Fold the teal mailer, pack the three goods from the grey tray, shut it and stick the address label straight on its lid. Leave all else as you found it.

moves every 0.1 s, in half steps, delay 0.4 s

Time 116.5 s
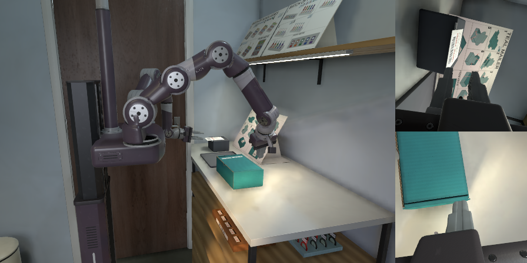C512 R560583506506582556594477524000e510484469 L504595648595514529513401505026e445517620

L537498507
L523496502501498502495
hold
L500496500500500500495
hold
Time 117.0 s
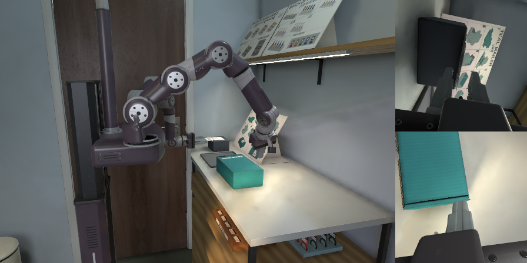C512 R560583506506582556594477524000e510484469 L511601652597500526499400500026e447535622

L499498498500500500495
hold
L498498496500500500497
hold
L497498499500500500497
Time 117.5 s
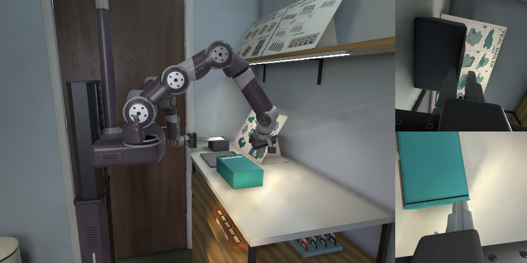C512 R560583506506582556594477524000e510484469 L513601652597500526500400500010e450535621

hold
L499496498
L496488497
L492476493
L484452468
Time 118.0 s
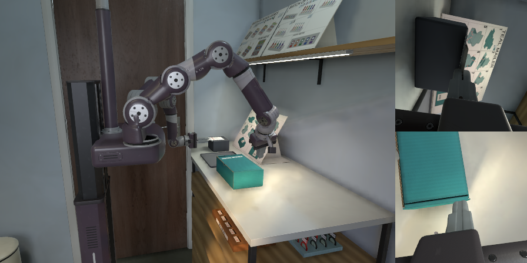C512 R560583506506582556594477524000e510484469 L513601652597500526500400500000e450535621

L481426438
L488434406500500500500
L500458385499502503500
L509478376500502504500
L511486375500502504500
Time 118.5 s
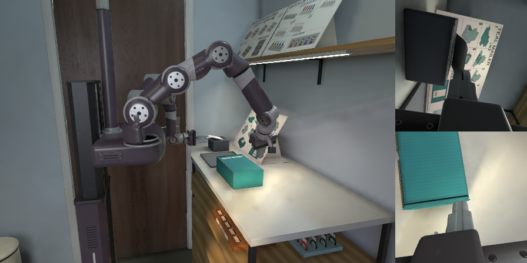C512 R560583507506582556594477524000e510484469 L511595648596501527500400501000e449529621

L510488373499502503500
L510488373499502503500
L510490373500502504500
L514492373500502504500e573494374
L521494372500502504500e552490340
